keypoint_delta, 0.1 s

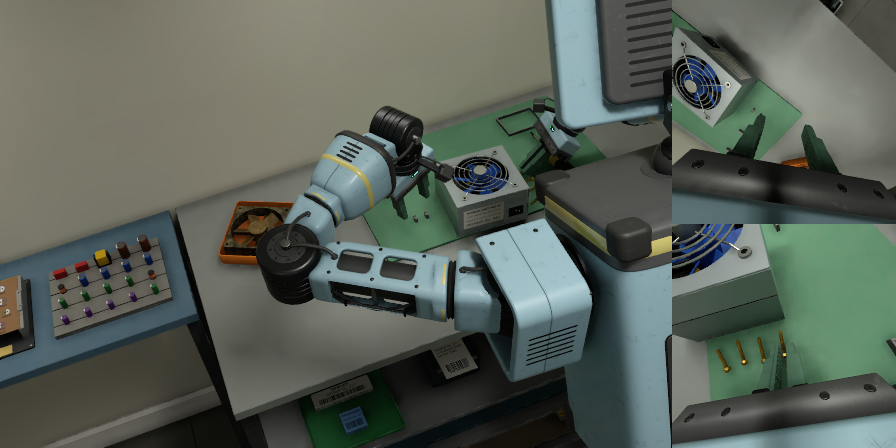R 280 1211 1305, -64 76 -13, -20 0 98, 8. L 14 1043 1057, 9 98 16, -72 17 -67, 52. Base. Camera 1235, -9 71 69, 99 13 0

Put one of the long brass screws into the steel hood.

R499494500500500504501500495 L500500500 B500500500
